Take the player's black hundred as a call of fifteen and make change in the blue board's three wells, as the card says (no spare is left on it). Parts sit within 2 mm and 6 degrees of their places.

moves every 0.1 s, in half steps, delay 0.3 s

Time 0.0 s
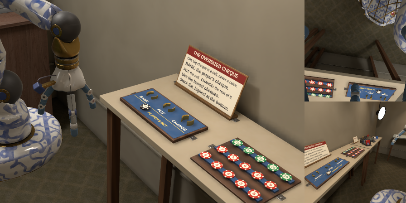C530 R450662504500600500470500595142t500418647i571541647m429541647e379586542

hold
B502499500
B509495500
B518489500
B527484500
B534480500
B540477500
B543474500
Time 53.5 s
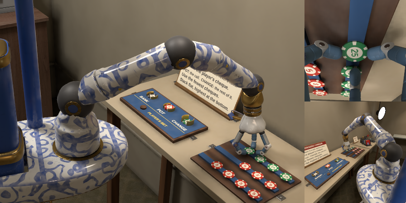C530 R597727559514598485597490523037t500471633i524514633m480511631e523627539

R495468504
R476462519e483472499
R453464540
R433476556500502500500
R423488565501504502500
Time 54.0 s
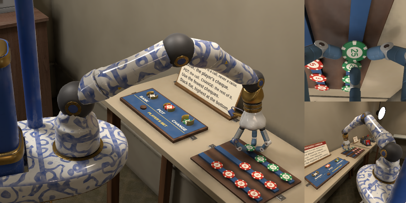C530 R596722560514598484597489523036t500470633i523514633m481511631e522625539

R417496567501506502500
R417498567501506502500
R414500570500506500500
R414500570501506502500
R417500567501506502500e476482532
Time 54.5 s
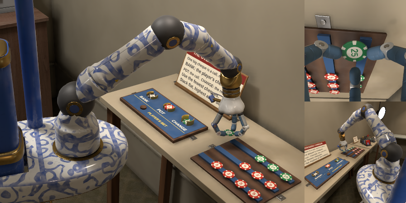C530 R578718575514598484597489520036t500470633i523514633m481511631e514615544

R419500566499506502500e478486531
R422500563499506502500
R431500557501506502500
R447500542
R464502529500504500500
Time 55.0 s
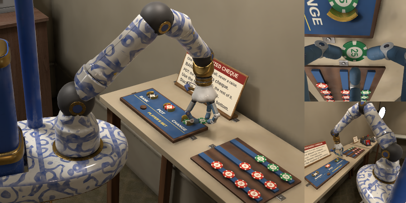C530 R556718593513598483598489515036t500470633i523514633m481511631e506608554

R482506516
R495508505
R500504500
hold
hold
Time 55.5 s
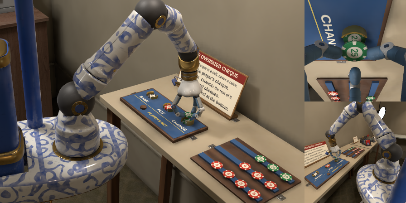C530 R546719601513598483599489511036t500470633i523514633m481511631e502607560

R500506500
R500512500
R499518498
R499522498
R500522500
R500518500
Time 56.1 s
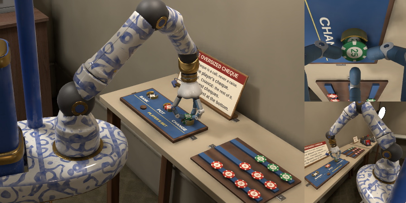C530 R546721601512598483599489511036t500470633i523514633m481511631e503608560

R500510500
R500506500
hold
hold
hold
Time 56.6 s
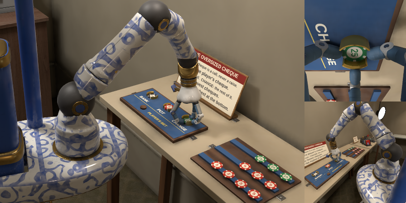C530 R546726601512598483599489511036t500470633i523514633m481511631e504610562

Rt500501500i499498499
Rt500501500i499500500
Rt500499501i501501500m499501500
Rt500498502i502501500m498501500
Rt500498503i503501500m497502500
Rt500496505i503501500m497502500
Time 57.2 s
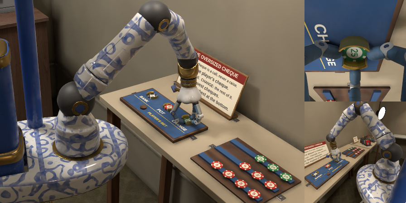C530 R546726601512598483599489511036t500470633i523514633m481511631e505610562

Rt500494506i503502500m497502500
Rt500490507
Rt500493503
R499506498t500495501i501500500
Rt500495499
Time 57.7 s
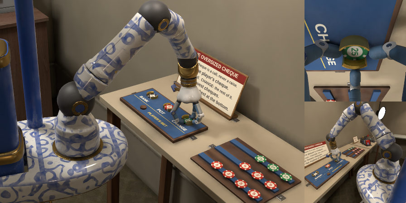C530 R546725601512598483599489511041t500470635i526516633m478513632e505610562

Rt500496501i502501502m497501500
Rt500498499i502501502
Rt500497501
Rt500498499
Rt500497500
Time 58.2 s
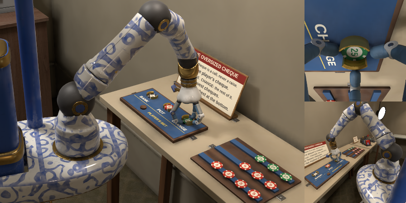C530 R546726601512598483599490511047t500465636i528517634m476514632e505610562

R500492500t500498499
R500478500t500498500
R511466489t500502501m497502503
R533464470500502500500t500504500
R556472449500506500500t500504500m497502503
R571486434500508500500e522506459
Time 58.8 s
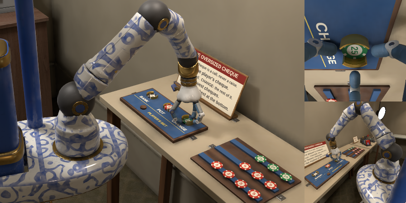C530 R546724601512598483599489511052t500462635i529518635m474514632e504609562

R581494425500510500500m499501501
R584500422500512500500
R582500423500514500500
R583500425500514500500
R583500425499514498500
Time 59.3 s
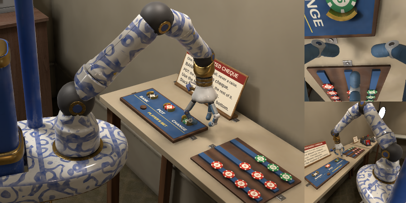C530 R560718588511598483599490506052t500466635i529518635m471516635e507609553

R582502423499516498500
R582500423499516498500
R584500422499514498500
R579504428499512498500e537552471
R571512434499512498500
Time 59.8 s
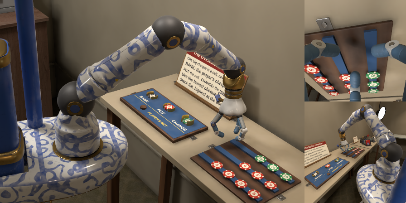C530 R581718568508598481599490493052t500466635i529518635m471517635e515616545

R557518444499514498500
R539520462499512498500
R523518479499508498500
R510514491
hold
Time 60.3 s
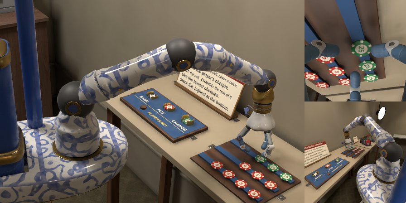C530 R601720550506598480598490480052t500466635i529518635m471517635e525630539

R500502500500500500500
hold
hold
hold
R498510501
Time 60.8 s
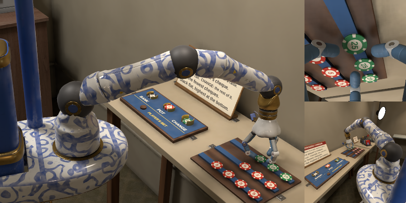C530 R604723547506598480597490477052t500466635i529518635m471517635e527634538

R500520500
R500518500
R500510500
hold
hold
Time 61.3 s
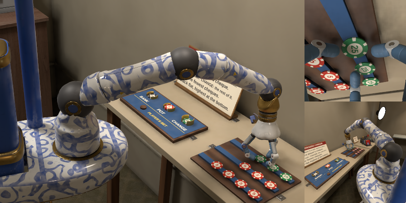C530 R604726547506598480597490477052t500466635i529518635m471517635e527635538

R500500500
hold
Rt500502498i498498497m502499497
Rt500505497i496497497m504498497
Rt500505498i496497498
Rt500503499i496498499m504498499
Ri496497500m504497500
Rt500497502i499499500m501499500
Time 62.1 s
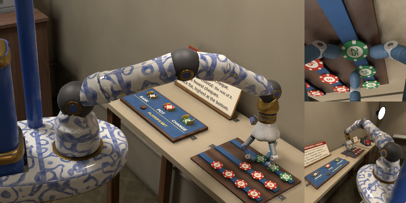C530 R604727547506598480597490477046t500469633i527516633m473516633e527636538

Rt500498501i499499499m501499499
Ri498498499m502499499
Rt500502497
R500498500t500502498
R500494500
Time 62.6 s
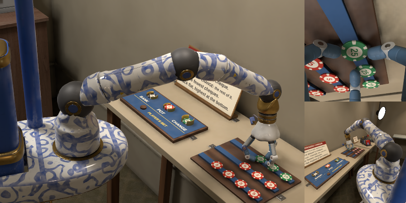C530 R604727547506598480597490477042t500468634i524514632m476513632e527636538

R500480500
R495468505i498498499
R475462522
R452464543500498500500
R434476560500494500500
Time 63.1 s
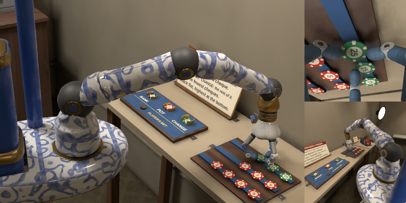C530 R604724547506598480597489477039t500469632i523514632m478512632e527635538

R424490571500490500500
R421498574501488502500e467454522
R419498575501488502500e469460521
R419498575501486502500e467464524
R418498577501486502500e467466530
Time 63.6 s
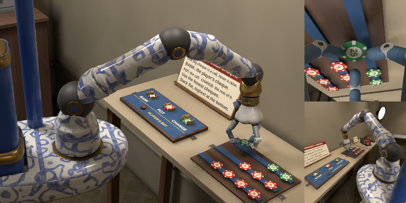C530 R589718561508598480598489482039t500469632i523514632m478512632e519622542

R419498575501486502500e469472530
R419498575501486502500e471474531
R417500575500484500500e471478531
R421500574500486500500
R426500569501486502500
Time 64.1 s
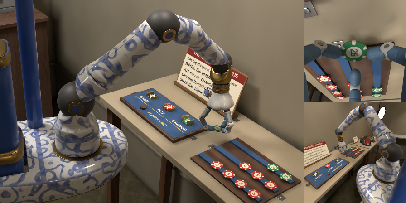C530 R568718581510598482599489494039t500469632i523514632m478512632e511612549

R434500560499488502500
R450500545501488502500
R466502533501488502500
R482504517
R493508506
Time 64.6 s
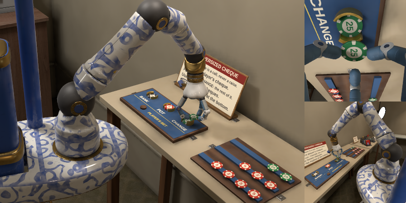C530 R549718598512598482599489507039t500469632i523514632m478512632e504607558

hold
hold
hold
hold
R502506499
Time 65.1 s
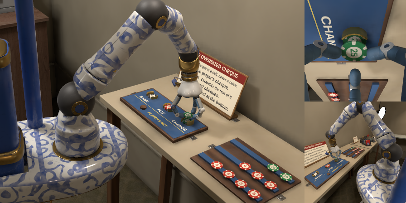C530 R546719601512598483599490511039t500469632i523514632m478512632e503607560

R502512499
R502518499
R500518500
R500518500
R500514500
R499510498
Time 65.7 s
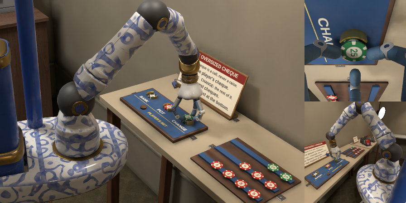C530 R546722601512598483599490511039t500469632i523514632m478512632e503608561

hold
R500502500
hold
hold
hold
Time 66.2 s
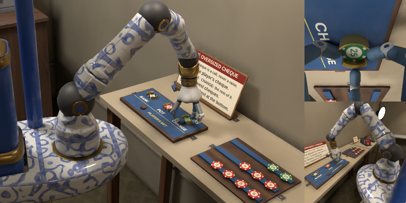C530 R546725601512598483599490511039t500469632i523514632m478512632e505610562

hold
Rt500501500i499499499
Rt500499500i499500500
Rt500499501i501500500m499501500
Rt500498503i502501500m498501500
Rt500498503i503501500m497502500
Rt500496505i503502500m497502500
Rt500495504
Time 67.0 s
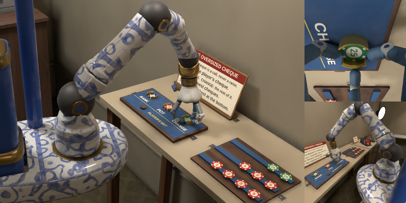C530 R546725601512598483599490511040t500469633i523514632m478513632e505610562

Rt500494504
Rt500495502
Rt500494502
Rt500497499
Rt500495500
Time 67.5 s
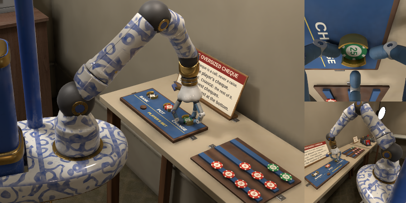C530 R546724602512598483599490511045t500468635i526516633m475515632e505610562

Rt500501500i503501503m496502503
Rt500502499
Rt500503500
hold
R500492500
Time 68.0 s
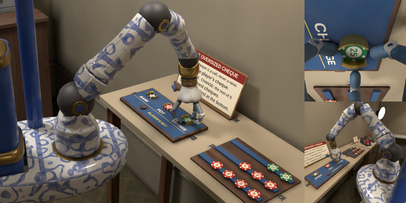C530 R546725601512598483599490511050t500464635i528517634m473516633e505610562

R500478500
R506468484
R514466454
R523476425500502500500
R528488407500504500500e495480445
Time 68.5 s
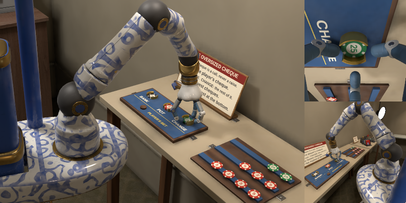C530 R546722601512598483599490511051t500466635i529517635m471517635e504609561

R533496397500506500500e496484443
R534498393e498488447
R532500393499504498500e497490451
R532500393499506498500
R534500391498506501500
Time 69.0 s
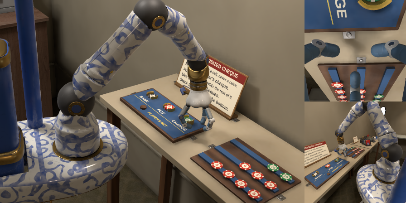C530 R553718580511598483599490508051t500466635i529517635m471517635e502603549

R534500393498506501500
R532504398500506500500
R527512405500506500500
R523516425499506498500
R516518448
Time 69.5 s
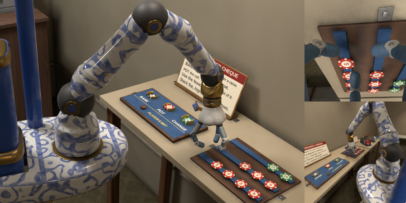C530 R561718552511598482599490504051t500466635i529517635m471517635e501602537

R508516471500504500500
R503514487500502500500
R501508496
hold
R501500502
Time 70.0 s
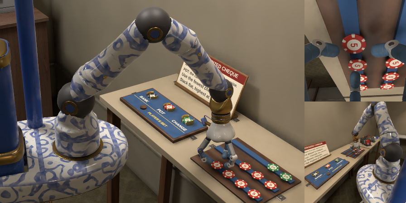C530 R565723537510598483599490499051t500466635i529517635m471517635e504604530

hold
hold
R499510498
R499520498e513512496
R500520500e512512497
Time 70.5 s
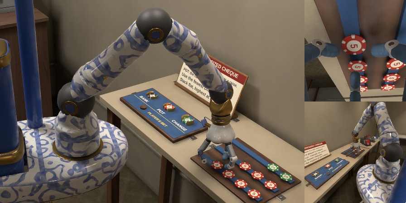C530 R566723537510598482599489500051t500466635i529517635m471517635e504605530

R500512500e508508498
hold
hold
hold
Rt500506498i496498497m504498498
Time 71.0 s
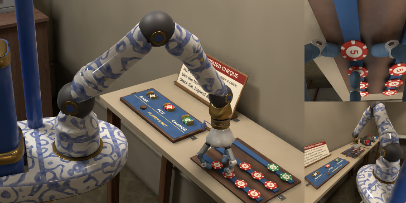C530 R566727537510598482599489500051t500466635i529517635m471517635e506607529

hold
Ri496498498m504498498
Rt500501499i497498499m503498499
Rt500496501i499499499m501499499
Rt500497501i498498499m502499499
Rt500498500i498498499m502499499
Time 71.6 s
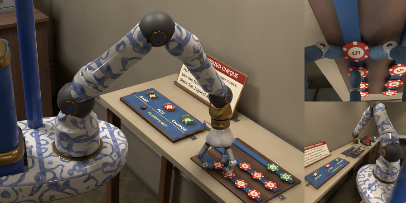C530 R566727537510598482599489500043t500472633i526516633m475515633e506607529

Rt500501499
hold
R500496500t500501499i498499500m501499500
R500488500i498499499
R500474500t500501499
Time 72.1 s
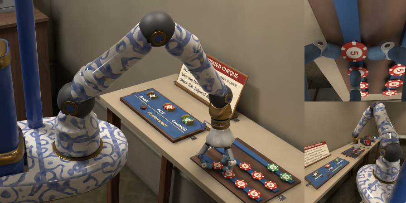C530 R566727537510598482599489500041t500469633i524514632m477513632e506607529

R494464516m501500500
R486460546500498500500
R477468575
R472484593498496501500
R468496602498496501500
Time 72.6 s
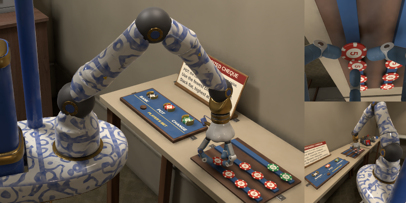C530 R565721539511598482599489500039t500469632i523514632m478513632e504604530

R466500607501496502500t500503500i500499501m500500501
R466500607501496502500e503504541
R467500605500494500500t500503500
R469500604502494499500i499500500m501499500
R471498595502494499500t500502499i498499499m502498499
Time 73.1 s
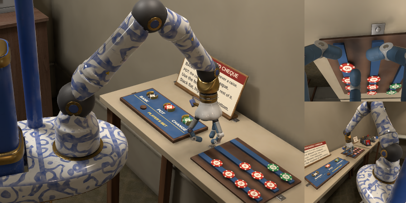C530 R557718564511598482599490503037t500471632i522513632m478513632e501602541

R484500552t500501500i499500500m501499500
Rt500502500i498499500m502499500
Rt500501501i501500501m499501501
hold
hold
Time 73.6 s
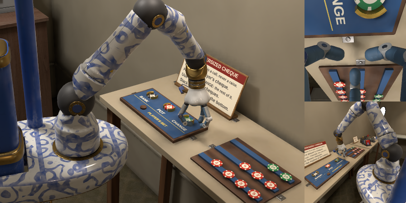C530 R551718585512598482599489507033t500474632i521512632m479512632e501604551

R504500486500502500500t500495500i505503500m494503500
R508502471500504500500t500491502i508505503m492505503
R517504450500506500500t500492502
R522506431500506500500m495503502
R530508413500506500500
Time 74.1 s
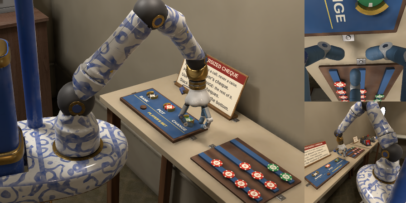C530 R552718583512598483599489506038t500472633i524513633m477513633e501603551

R532510400500506500500
R533510397500508500500
R533508397500508500500
R532508406500506500500e510508456
R528508415498506501500e511510457
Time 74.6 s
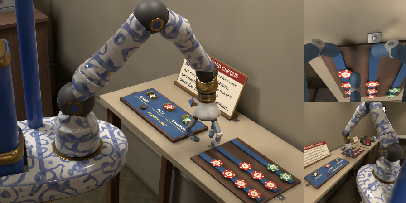C530 R558721562511598482599489501052t500466635i529517635m470517635e502603543

R521506436498506501500
R515502456499506498500
R506500478
R502500491
hold
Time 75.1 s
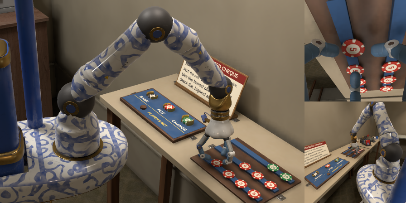C530 R565722541509598482599490495052t500466635i529517635m470517635e505605532

hold
R499508502
R499516502499500502500
R500518500
R500514500500500500500
R500510500
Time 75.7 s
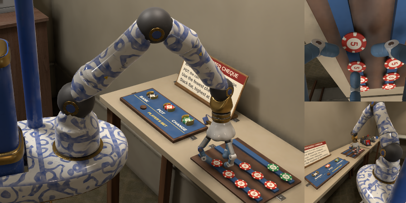C530 R566723539509598481599489494052t500466635i529517635m470517635e505605531

R500508500
R500504500
hold
hold
Rt500507498i496498497m504497497
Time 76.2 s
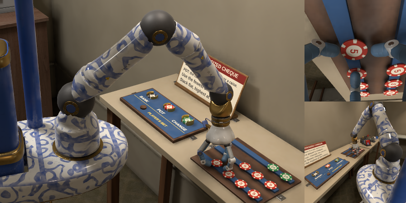C530 R566727539509598481599490494052t500466635i529517635m470517635e507607532

hold
Rt500505498m504498498
Rt500497500i497498499m503498499
Rt500496501i495497500m505498500
Rt500498501i498498499m502499499
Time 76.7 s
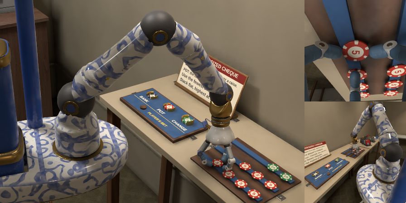C530 R565727539509598481599490494044t500471634i526515633m473515633e507607532

Rt500501499i498499499m502499499
Rt500503498i498499499m501499499
hold
R500498500
R500488500
